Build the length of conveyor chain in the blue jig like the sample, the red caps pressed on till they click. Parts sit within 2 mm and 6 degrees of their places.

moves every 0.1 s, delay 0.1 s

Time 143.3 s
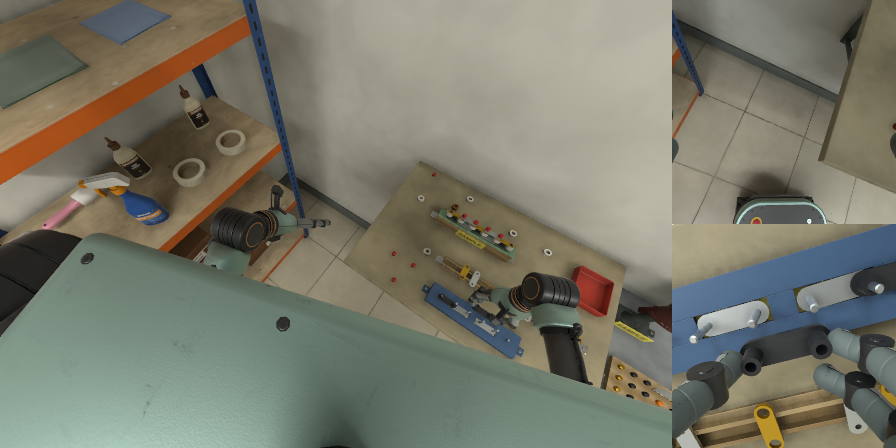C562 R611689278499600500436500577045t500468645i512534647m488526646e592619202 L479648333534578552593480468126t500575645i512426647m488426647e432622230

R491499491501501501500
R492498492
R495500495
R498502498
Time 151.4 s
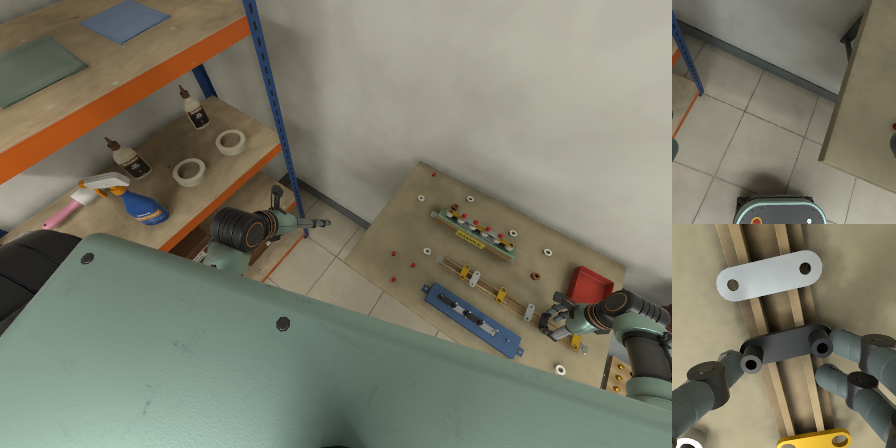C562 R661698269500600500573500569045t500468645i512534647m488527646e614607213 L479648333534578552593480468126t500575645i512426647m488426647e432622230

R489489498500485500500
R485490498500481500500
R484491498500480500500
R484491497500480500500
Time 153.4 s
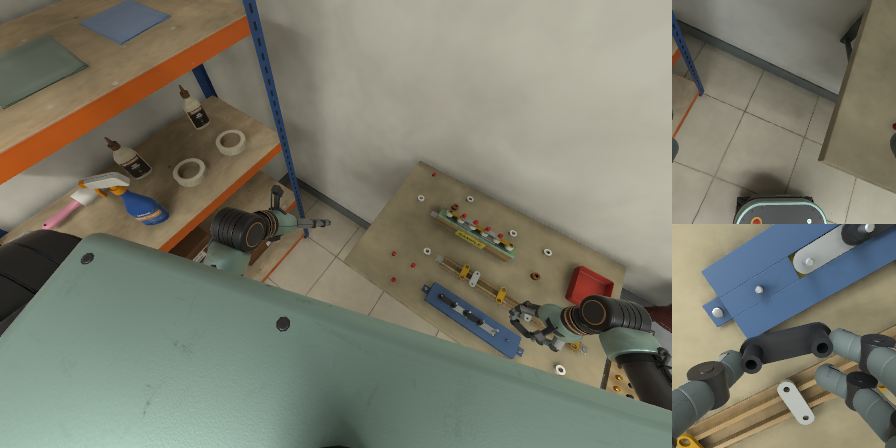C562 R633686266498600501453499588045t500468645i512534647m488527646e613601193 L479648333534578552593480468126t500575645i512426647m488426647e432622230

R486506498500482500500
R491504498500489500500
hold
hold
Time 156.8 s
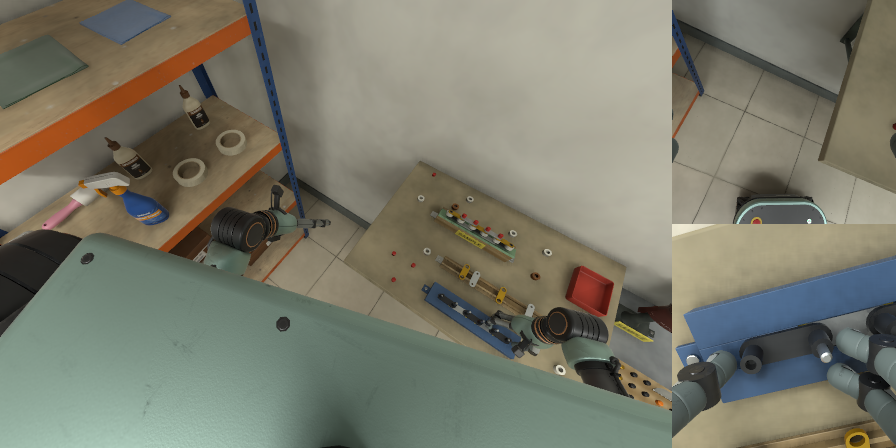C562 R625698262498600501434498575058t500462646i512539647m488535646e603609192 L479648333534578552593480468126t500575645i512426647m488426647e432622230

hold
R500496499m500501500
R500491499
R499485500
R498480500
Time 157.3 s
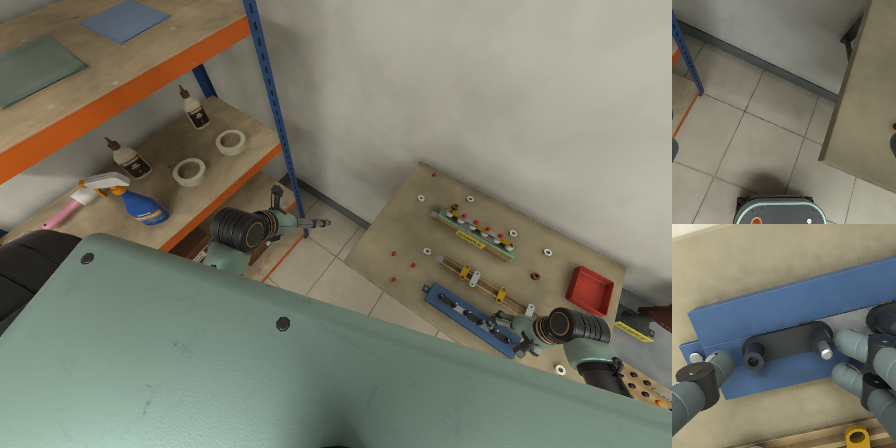C562 R625696262498600501434498575060t500461646i512539647m488538647e605607191 L479648333534578552593480468126t500575645i512426647m488426647e432622230

R495478506500504500500t500509500i500492500m500491500
R488480517500512500500t500512500i500488500m500488500
R481485528500517500500t500512500i500488500m500488500
R477492533500519500500t500504499i500496499m500497499
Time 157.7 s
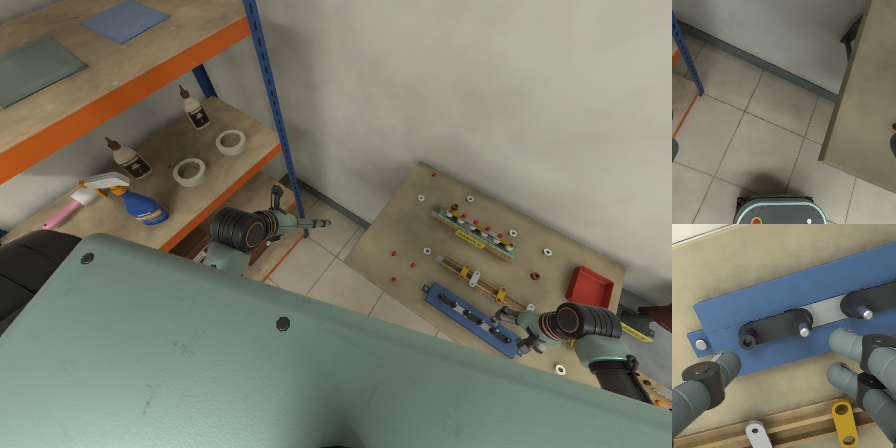C562 R622688267498600501442498582044t500469646i512531647m488530647e605608193 L479648333534578552593480468126t500575645i512426647m488426647e432622231

R476497535500520500500t500503500i500496500m500497500
R477499535499520500500t500503499i500497499m500498499
R477499534499520500500t500507499i500494499m500495499
R477499534500520500500t500501500i500498500m500499500
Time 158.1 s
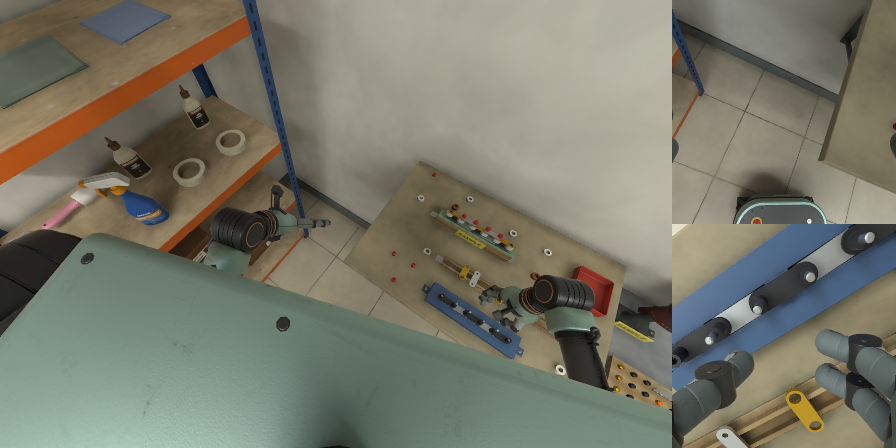C562 R614687279498600501464498593036t500474645i512526647m488526646e596618202 L479648333534578552593480469126t500575645i512426647m488426647e433622230

R477499533500520499500i500501500
R477499533500520499500t500497501
R477501533500520500500i500501500
R477504533500520500500
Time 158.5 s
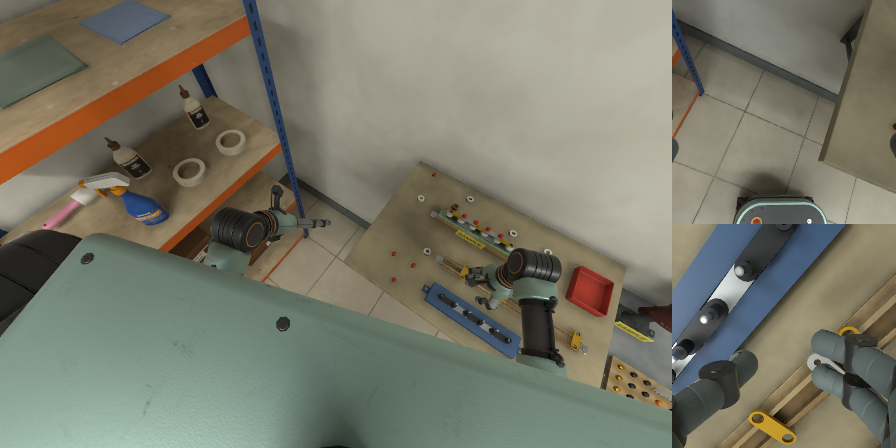C562 R604687295499600501495499600033t500475645i512525646m488525646e580626221 L479648333534578552593480469126t500575645i512426647m488426647e433622230

R478506532500519500500
R478508532500519500500
R478509532500519499500
R478510532500520499500
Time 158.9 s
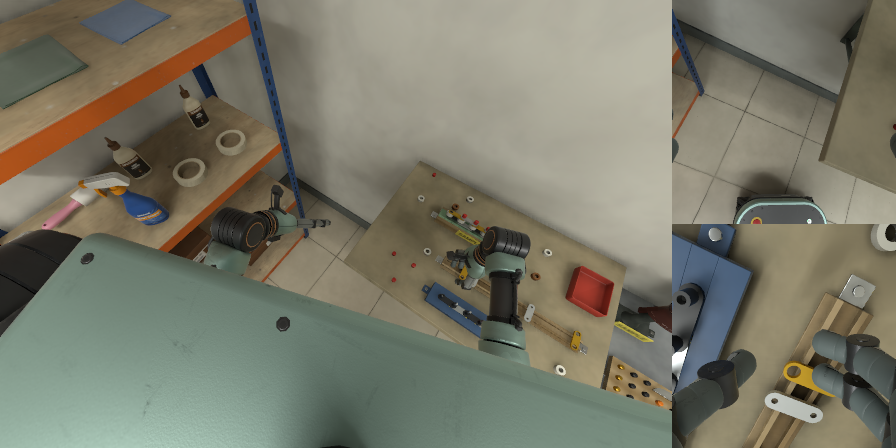C562 R595690309499600501523500597034t500474646i512525646m488525646e570627235 L479648333534578552593480469126t500575645i512426647m488426647e433622230

R478509532500520500500
R478509532500520500500
R480508530500518500500
R482508527500516500500
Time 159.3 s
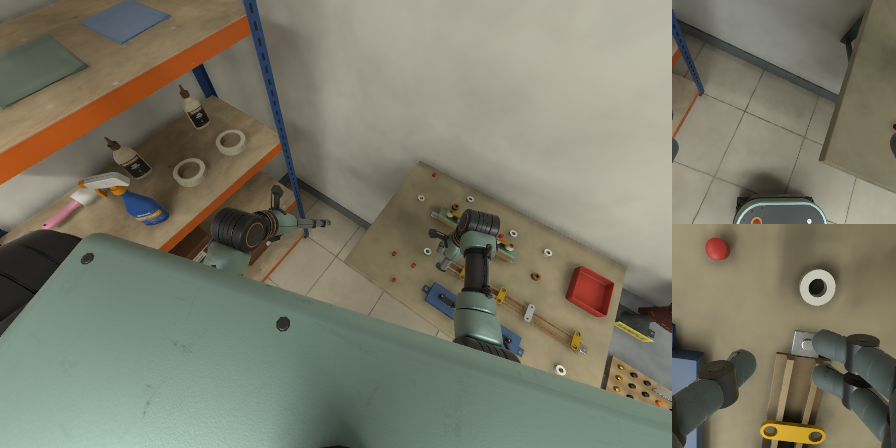C562 R587694322500600500549500587034t500474646i512525646m488525646e564624248 L479648333534578552593480469126t500575645i512426647m488426647e433622230

R487505519500512500500
hold
R499500501
hold
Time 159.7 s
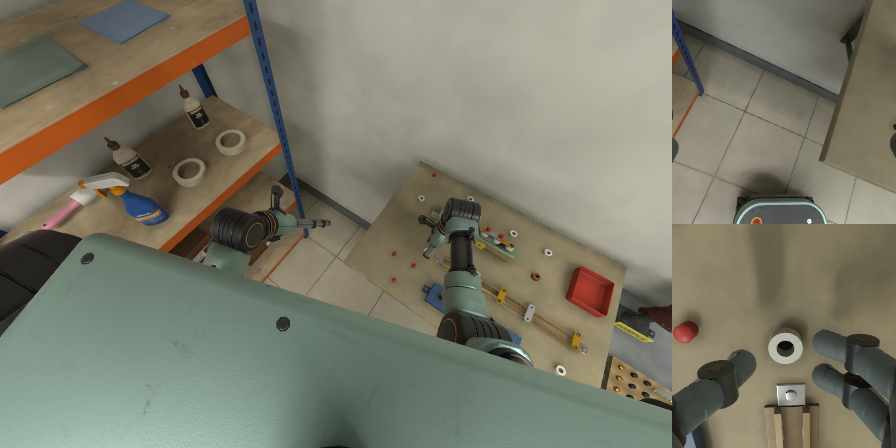C562 R582696329500600500561501579034t500474646i512525646m488525646e562622253 L479648333535578552593480469126t500575645i512426647m488426647e433622229

hold
R501503498
R502509497
R501512498
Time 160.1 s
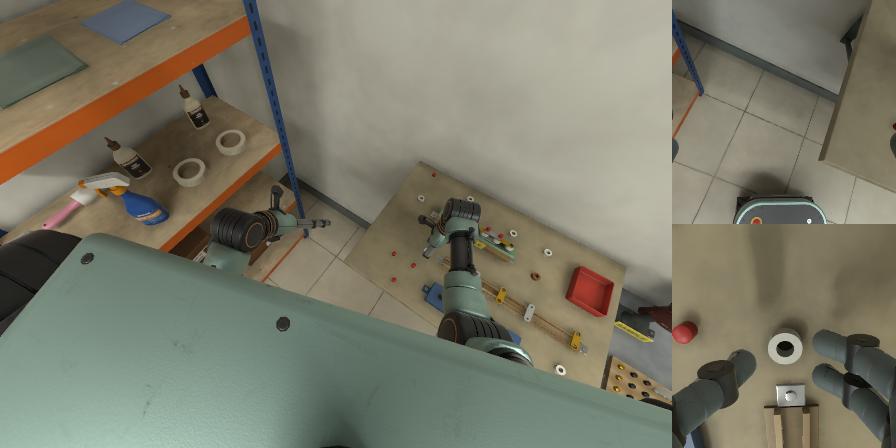C562 R583697329500600500560500580034t500474646i512525646m488525646e563622254 L479648333535578552593480468126t500575645i512426647m488426647e433622230

R501512499
R500509499
R500506498
R500503498
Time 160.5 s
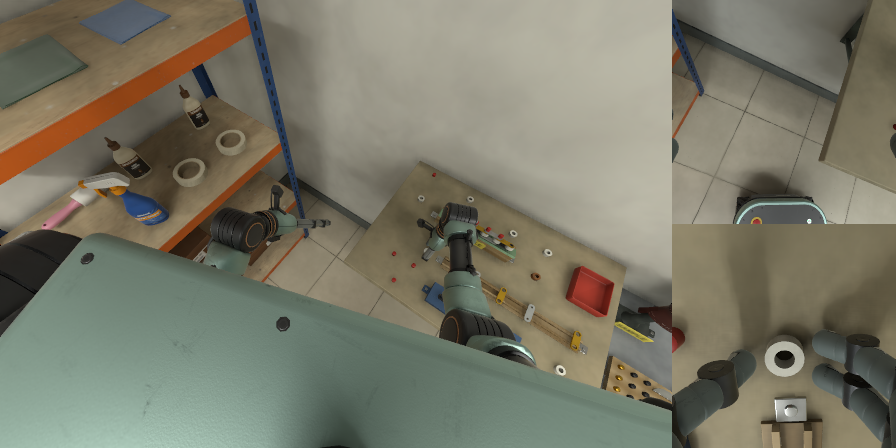C562 R583702329500600500560500580034t500474646i512525646m488525646e564622255 L479648333535578552593480468126t500575645i512426647m488426647e433622230

hold
hold
Rt500505500i500496500m500496500
hold
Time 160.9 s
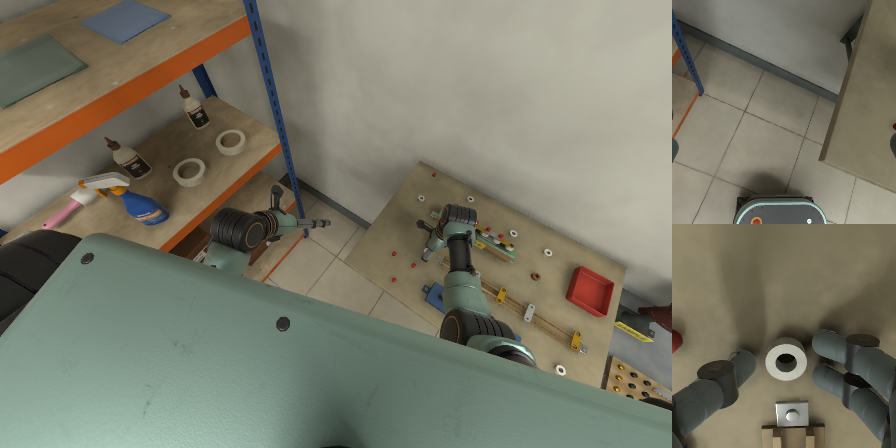C562 R583703329500600500560500580033t500475646i512524646m488524646e564622255 L479648333535578552593480468126t500575645i512426647m488426647e433622230

Rt500506500i500495500m500495500
Rt500505500i500495500m500495500
Rt500505500i500495500m500496500
Rt500505500i500495500m500495500
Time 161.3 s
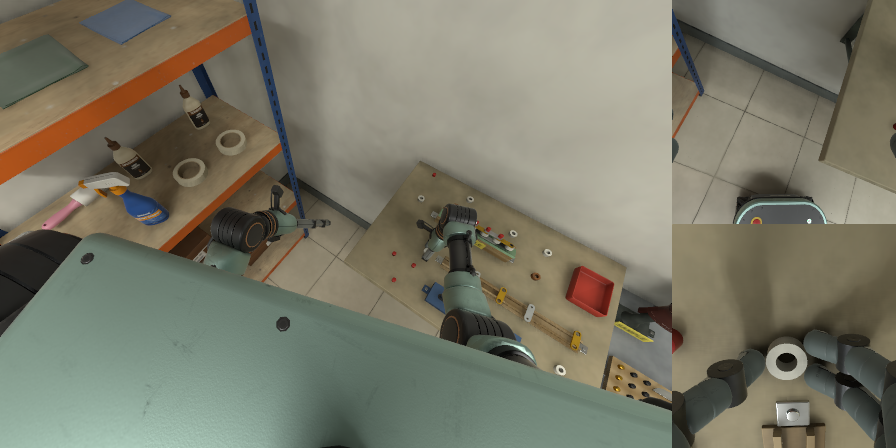C562 R583703329500600500560500580020t500481646i512519646m488519646e564622255 L479648333535578552593480468126t500575645i512426647m488426647e433622230

Rt500505500i500495500m500495500
Rt500501500i500498500m500495500
Rt500503499m500499500
Rt500506497i500496498m500498498
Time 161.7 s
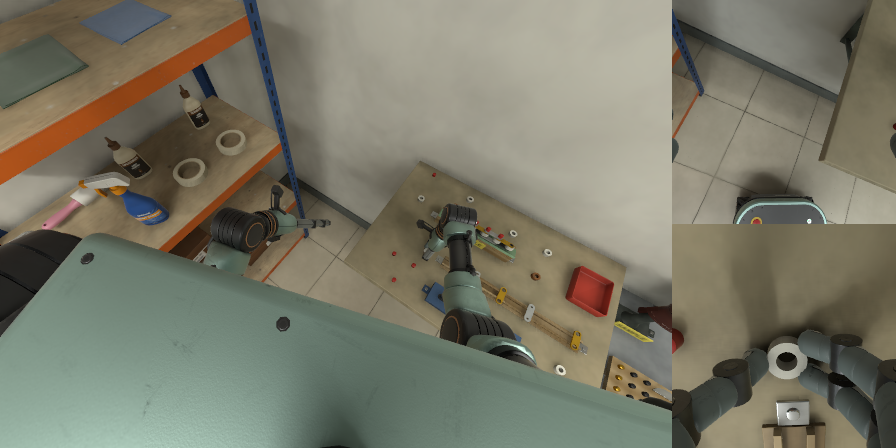C562 R583703329500600500560500580017t500482646i512517647m488516647e564622255 L479648333535578552593480468126t500575645i512426647m488426647e433622230

Rt500508497i500495498m500497498
hold
Rt500507498m500495499
hold
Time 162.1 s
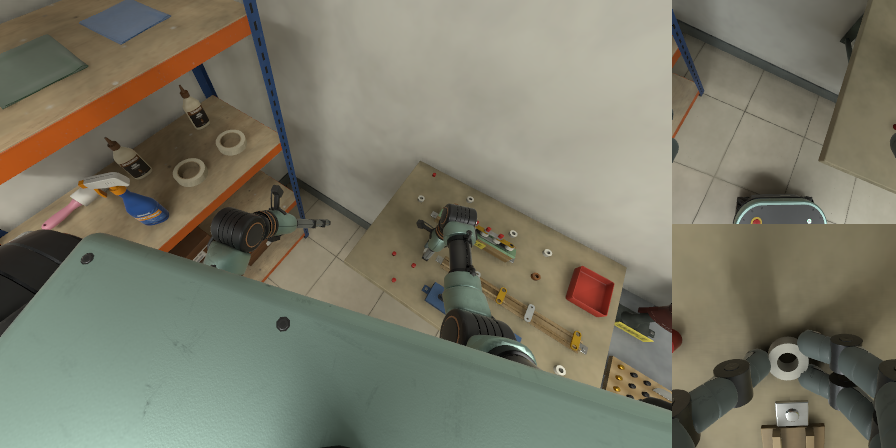C562 R583703329500600500560500580015t500484645i512516646m488516646e564622255 L479648333535578552593480468126t500575645i512426647m488426647e433622230

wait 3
R500500499
hold
hold
R500492499
R501484497
R504478486
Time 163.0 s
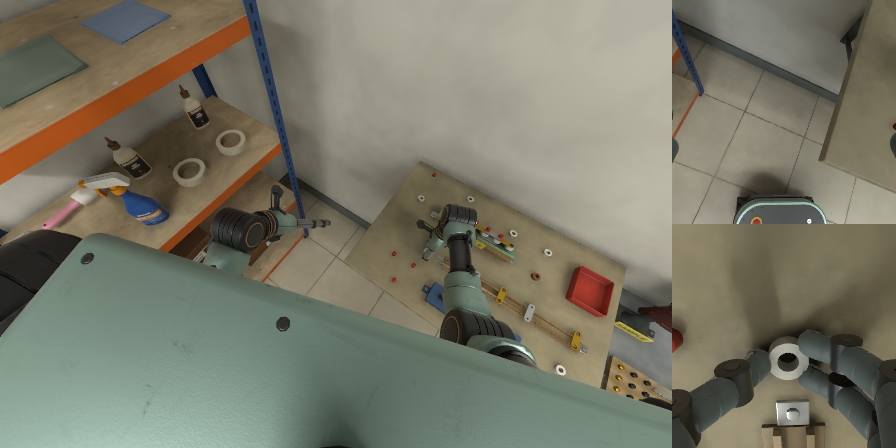C562 R583702328500600500560500580015t500484645i512516646m488516646e564622254 L479648333535578552593480468126t500575645i512426647m488426647e433622230

R508478471501500499500
R512480459
R514480454
R514481454
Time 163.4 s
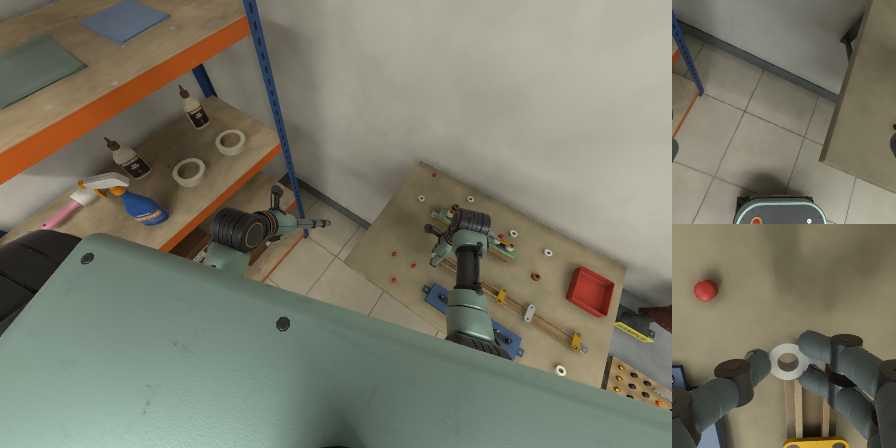C562 R587692316501600501560499580015t500484645i512516646m488516646e563627237 L479648333535578552593480468126t500575645i512426647m488426647e433622230

R514483455
R514488454
R514492452
R514499453500500500500
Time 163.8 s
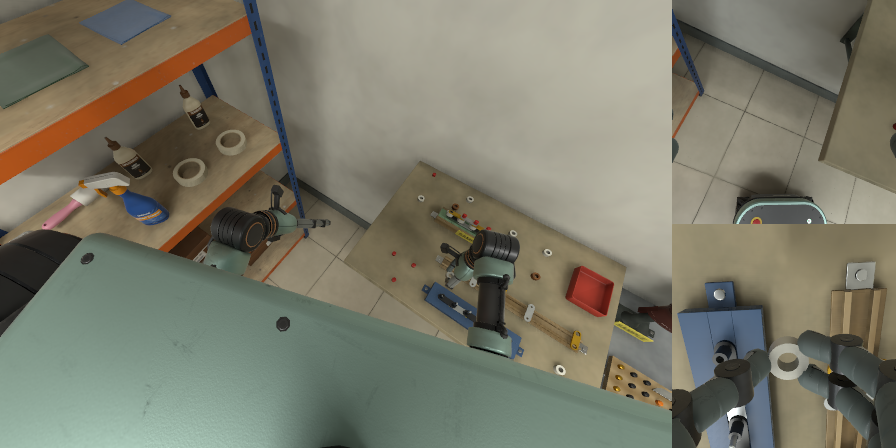C562 R592687298501600501560499580015t500484645i512516646m488516646e569628218 L479648333535578552593480468126t500575645i512426647m488426647e433622230

R513503457
R510507467
R506509478
R503506490
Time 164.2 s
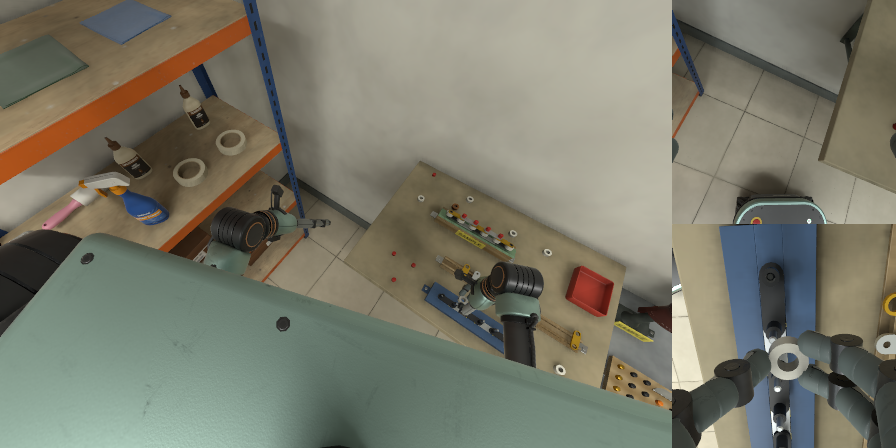C562 R597688283501600501560498580015t500484645i512516646m488516646e576625205 L479648333535578552593480468126t500575645i512426647m488426647e432622231

R500502496
hold
hold
R496500501503500497500
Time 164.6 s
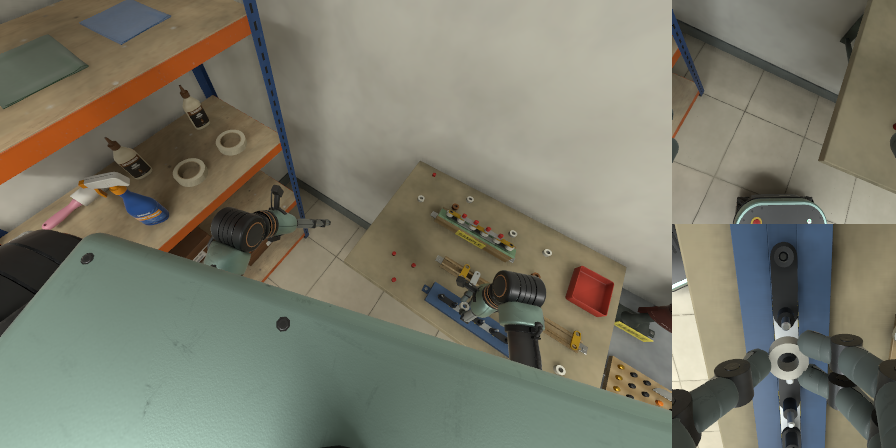C562 R597689280501600501560499580015t500484645i512516646m488516646e577625203 L479648333534578552593480468126t500575645i512426647m488426647e433622230

R492500502507501495500
R489501502509501493500
R490501502508500493500
R493503501
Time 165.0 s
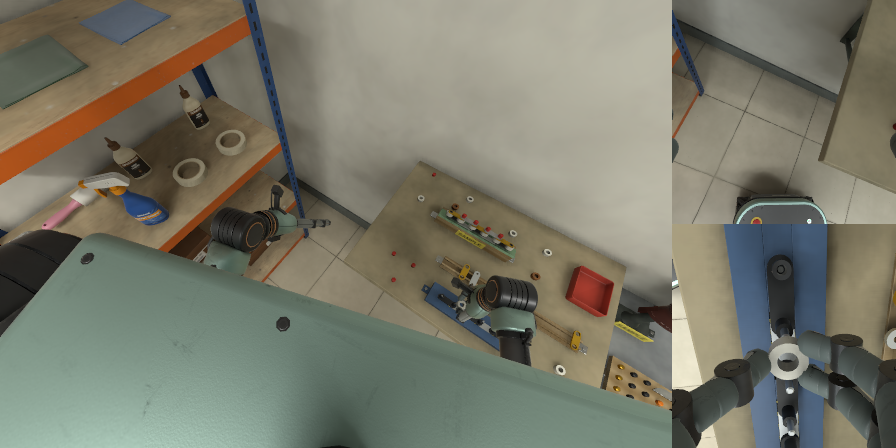C562 R594690282508599510561487579015t500484645i512516646m488516646e568625199 L479648333534578552593480468126t500575645i512426647m488426647e432622230

R497505501
R500508500501500500500
R501509500
R500508499
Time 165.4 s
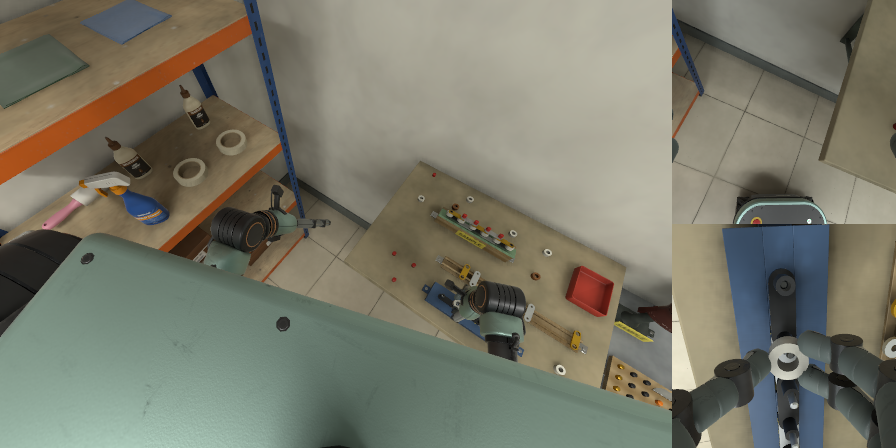C562 R593692282510599513560484578015t500484645i512516646m488516646e567625199 L480648333535578552593480468126t500575645i512426647m488426647e433622230

R500504500
R500501501499500500500
R501501502498500501500
R502502503493500505500
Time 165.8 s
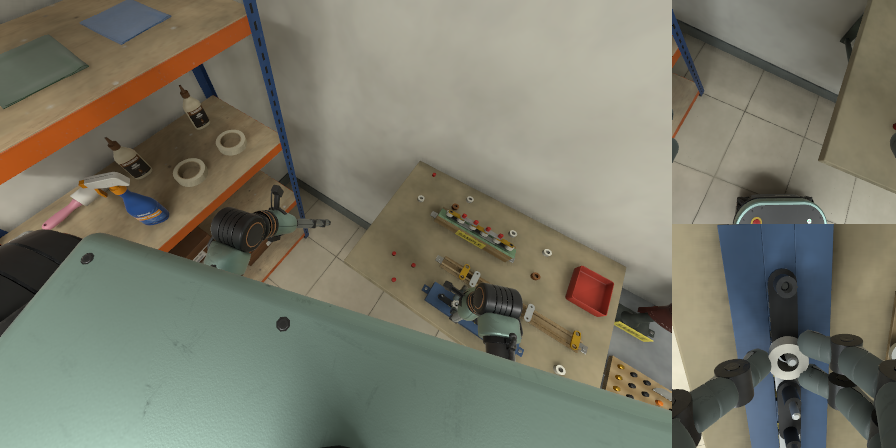C562 R594694283510599512560484578015t500484645i512516646m488516646e567625201 L479648333535578552593480468126t500575645i512426647m488426647e433622230

R502503502489500508500
R502501502491500507500
hold
hold
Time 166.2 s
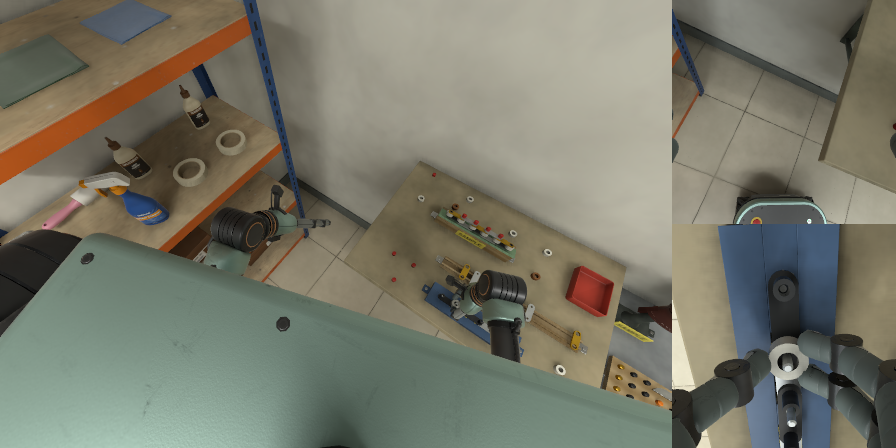C562 R594695283501600501561498579015t500484645i512516646m488516646e571627207 L479648333534578552593480468126t500575645i512426647m488426647e432622230

hold
hold
hold
R500503499
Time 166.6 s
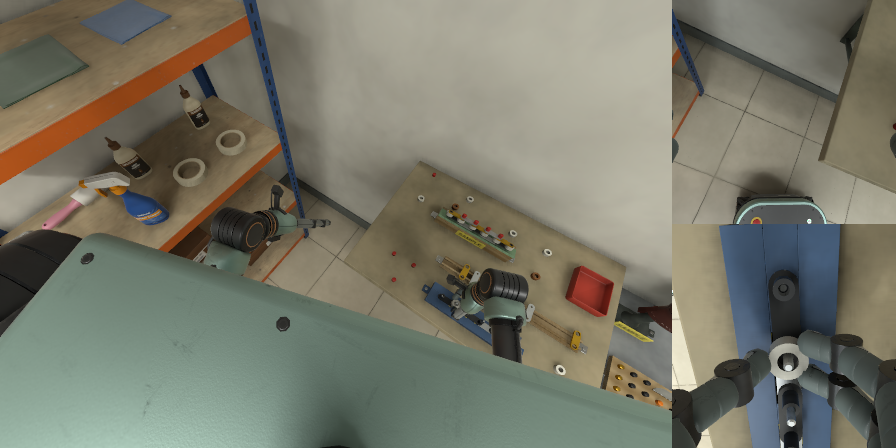C562 R594695283501600501561498579015t500484645i512516646m488516646e571627207 L479648333535578552593480468126t500575645i512426647m488426647e433622230

R499506499
R499506499
R499504499t500505499i500496499m500496499
Rt500502500i500499500m500499500
